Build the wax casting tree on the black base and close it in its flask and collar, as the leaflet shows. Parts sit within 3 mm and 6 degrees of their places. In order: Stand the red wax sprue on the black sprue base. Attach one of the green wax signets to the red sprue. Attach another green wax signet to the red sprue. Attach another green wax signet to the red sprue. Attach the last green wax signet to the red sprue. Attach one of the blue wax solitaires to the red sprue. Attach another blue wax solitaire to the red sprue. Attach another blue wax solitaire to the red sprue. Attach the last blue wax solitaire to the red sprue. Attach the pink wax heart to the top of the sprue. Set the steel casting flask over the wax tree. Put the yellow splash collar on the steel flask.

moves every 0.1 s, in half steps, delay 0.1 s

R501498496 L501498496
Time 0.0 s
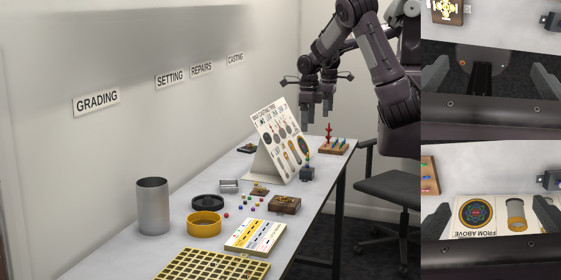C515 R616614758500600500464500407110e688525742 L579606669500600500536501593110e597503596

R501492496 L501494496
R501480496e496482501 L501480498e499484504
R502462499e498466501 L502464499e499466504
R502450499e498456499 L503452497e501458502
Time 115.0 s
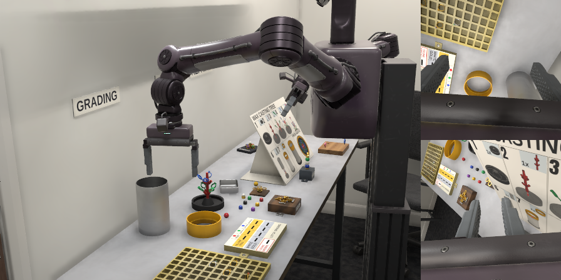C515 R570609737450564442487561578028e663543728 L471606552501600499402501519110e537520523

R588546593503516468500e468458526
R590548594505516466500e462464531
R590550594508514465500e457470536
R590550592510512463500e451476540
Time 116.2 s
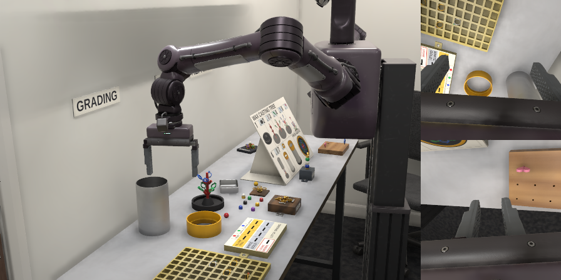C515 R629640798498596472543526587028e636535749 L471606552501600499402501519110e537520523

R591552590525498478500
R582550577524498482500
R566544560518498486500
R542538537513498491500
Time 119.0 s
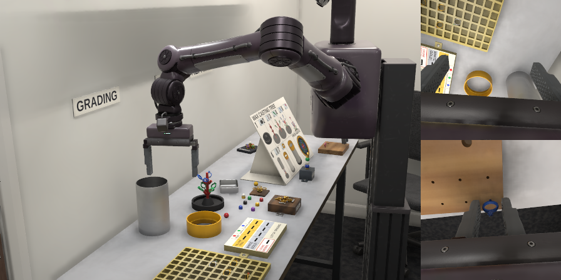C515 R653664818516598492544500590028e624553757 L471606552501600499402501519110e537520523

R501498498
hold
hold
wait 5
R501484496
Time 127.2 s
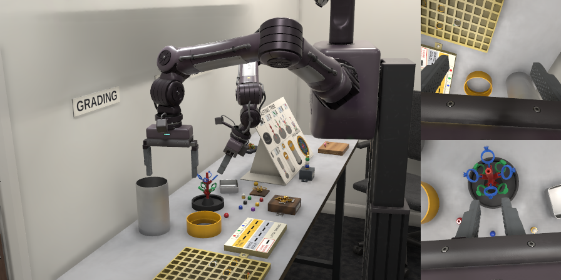C515 R504637651457590504519505598028e535544716 L471606551501600500402501519110e538520523

R590438536462498452500
R591444553459498455500
R589454569460498464500
R582464579462500473500
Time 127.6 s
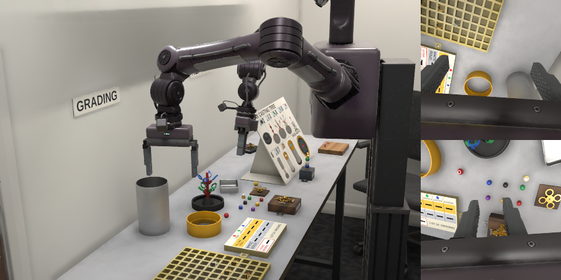C515 R522625659489597477523525594031e556544743 L471606552501600499402501519110e537520523

R575474588466502482500
R568484596471504494500
R564492599476508504500
R560498598482510512500
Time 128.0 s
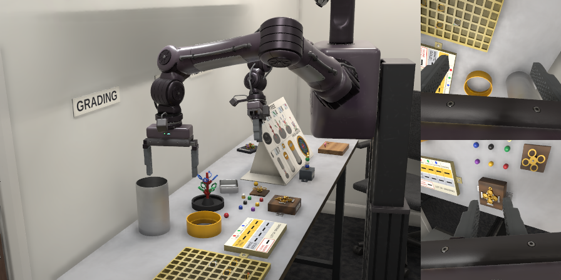C515 R538619678501588453529545585031e594550759 L471606552501600500402501519110e537520523

R557504601489512518500e676534466
R557508606495514524500e668538441
R556510609501514527500e653524421
R556514609504514528500e628492414
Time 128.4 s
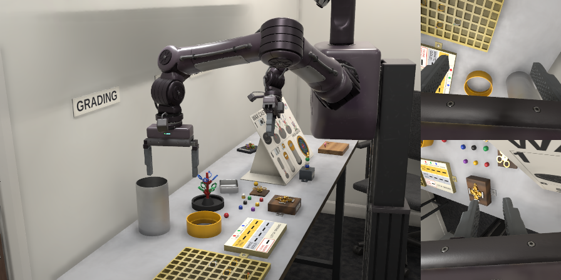C515 R551619701484582445529557577031e636558752 L471606552501600499402501519110e537520523

R560520612511514526500e604482419
R559520614517514521500e576486424
R562522613520514516500e555488437
R566526612523512508500e538484455
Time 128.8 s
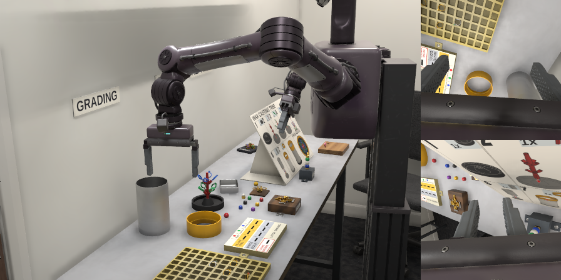C515 R564623726463581454526557578031e660557733 L471606552501600499402501519110e537520523

R570530611525510501500e523480471
R573530610525508492500e508480488
R575530609527506485500e499472502
R578532607526506480500e488474511
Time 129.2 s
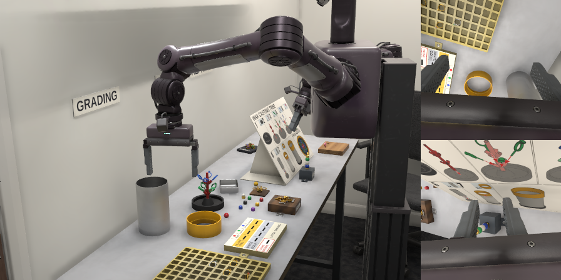C515 R579629750459587472532543585031e666552725 L471606552501600499402501519110e537520523

R579532603524504475500e483476522
R581534602522504473500e477478529
R582536600518502472500e474482534
R584538599516502471500e466484540
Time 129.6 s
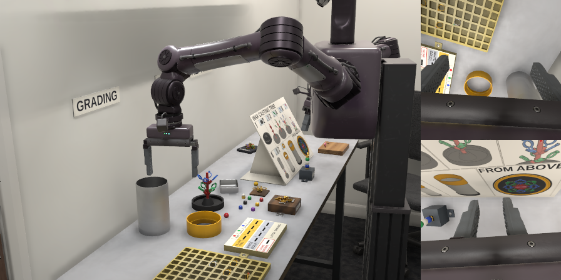C515 R597637774474596490540521589031e663547729 L471606552501600499402501519110e537520523

R587540597511502474500e458490546
R586540593508502477500e458498544
R579544581507500481500
R565544564504500487500
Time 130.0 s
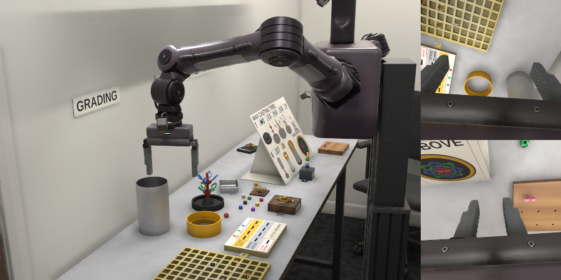C515 R617646795493600498544505590031e654545738 L471606552501600499402501519110e537520523

R542540541502500492500
R520534518
R505522504501500498500
R501508498
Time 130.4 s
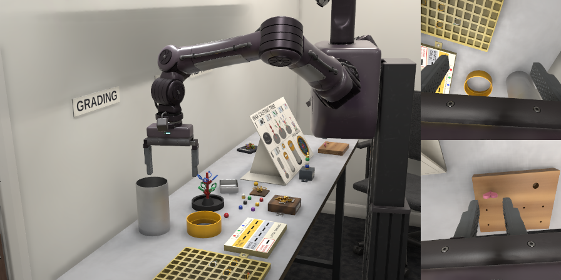C515 R627655806499600500544501590031e647547744 L471606552501600499402501519110e537520523

hold
hold
hold
hold
R499500498
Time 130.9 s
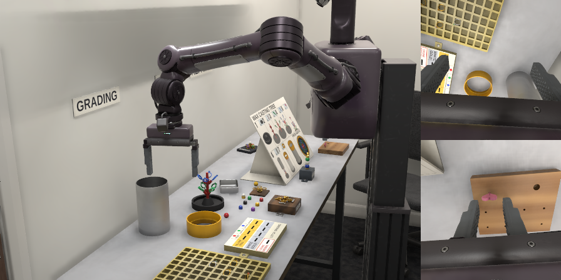C515 R627656806500600500544500590031e646547745 L471606552501600499402501519110e537520523

R497498495
hold
R501498496
hold
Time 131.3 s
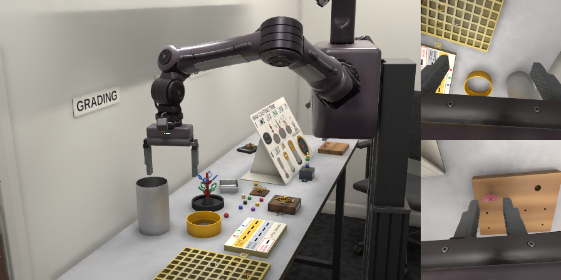C515 R626656805500600500544500590031e647547745 L471606552501600499402501519110e537520523

hold
R502512499502500501500
R502526499502502501500
R501530498
R501526498e494514507
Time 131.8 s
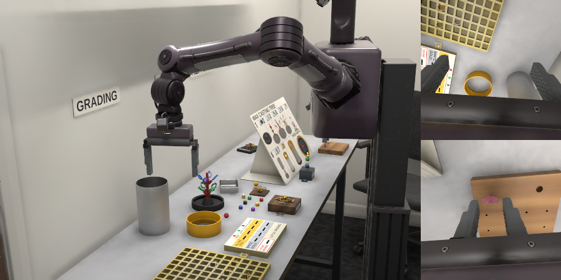C515 R626659805500600500544500590031e646548745 L471606552501600499402501519110e537520523

Re498512501
R501502498
hold
R503498497500500500490
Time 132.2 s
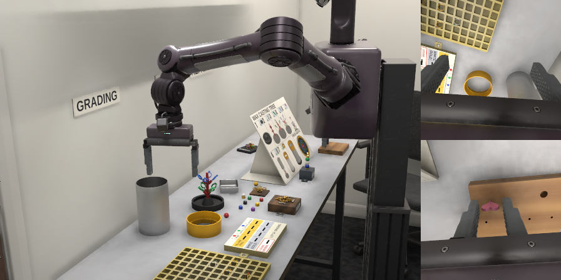C515 R626663806500600500545500590031e645551746 L471606552501600499402501519110e537520523

hold
R501498498
hold
hold
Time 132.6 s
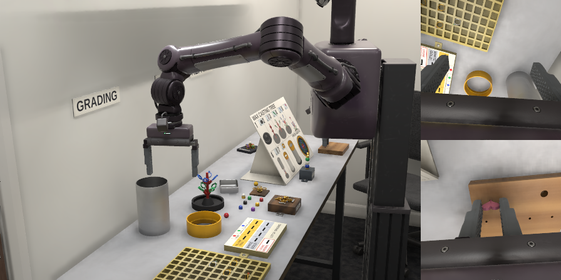C515 R626663805500600500545500589022e645551746 L471606552501600499402501519110e537520523

hold
R501484498
R501468498
R498460491499500502500
R490458483497500503500
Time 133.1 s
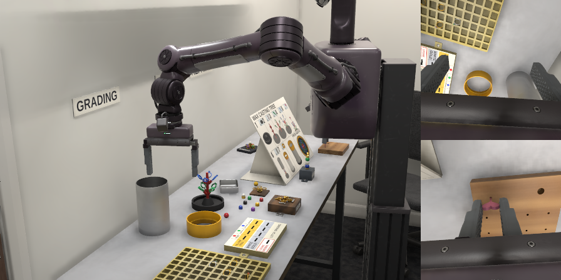C515 R626659805500600500545500590022e646549745 L471606552501600499402501519110e537520523

R469458462493498509500
R445456439488498513500e530492475
R430454418484498518500e530500473
R422454407481498522500e531500471
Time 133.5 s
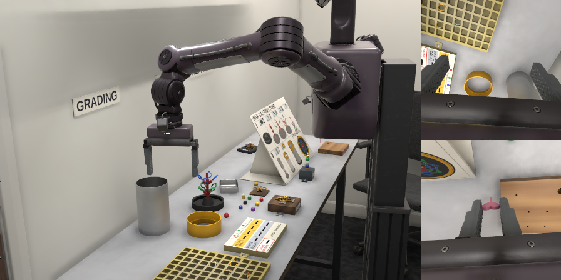C515 R617649795492599494543509590022e651546741 L471606552501600499402501519110e537520523

R418456400478498525500e528504473
R419458398476498526500e528510475
R421456399476498526500e516498480
R421458397476498525500e514498481
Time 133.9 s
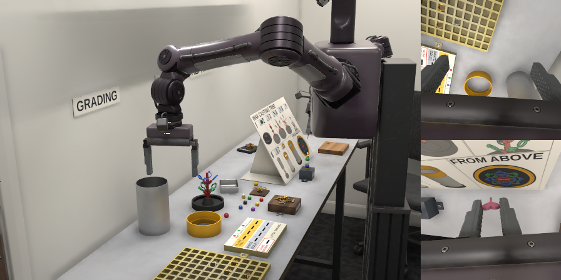C515 R599640774474594478538531587022e658547735 L471606552501600499402501519110e537520523

R424458395475496522500
R424458393475496522500
R427460392474494518500e508526494
R428458393476492512500e501530504
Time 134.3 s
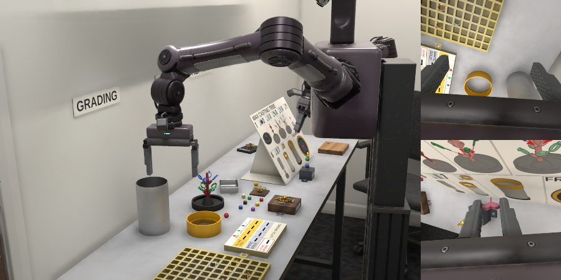C515 R582631751461584461529551581022e662548730 L471606552501600499402501519110e537520523

R430460393477492506500e490526512
R433462392479492500500e483524522
R437462393481490495500e471524537
R439462391484488489500e455520550
